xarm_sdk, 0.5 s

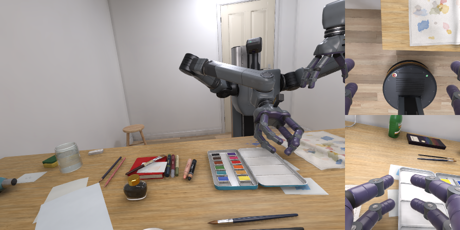R 769 -233 58, 87 -17 -46, -7 -97 22, 26, tips 22 -22 176, 22 22 176, -22 22 176, -22 -22 176. L 527 92 207, 0 0 -100, 0 -100 0, 151, tips 22 88 176, 22 -88 176, -22 -88 176, -22 88 176. Camera 1244 -528 298, -97 -7 -22, -5 99 -11
right.set_servo_cartesian([768.5, -233.5, 58.3, 154.1, -59.6, 18.6])
right.set_gripper_position(145)
right.move_thumb(22.1, -22.4, 175.9)
right.move_index(22.1, 22.5, 175.7)
right.move_middle(-22.1, 22.4, 175.7)
right.move_ring(-22.1, -22.5, 175.7)
left.set_servo_cartesian([527.3, 91.8, 207.3, -180.0, 0.0, 0.0])
left.set_gripper_position(850)
left.move_thumb(22.1, 87.6, 175.9)
left.move_index(22.1, -87.7, 175.8)
left.move_middle(-22.1, -87.7, 175.9)
left.move_ring(-22.1, 87.7, 175.9)

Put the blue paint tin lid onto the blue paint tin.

right.set_servo_cartesian([768.8, -234.5, 38.9, 154.0, -59.5, 18.6])
right.set_gripper_position(60)
right.move_thumb(22.1, -13.7, 175.9)
right.move_index(22.1, 14.6, 175.7)
right.move_middle(-22.1, 14.5, 175.8)
right.move_ring(-22.1, -14.6, 175.8)
left.set_servo_cartesian([527.4, 91.8, 207.3, -180.0, 0.0, 0.0])
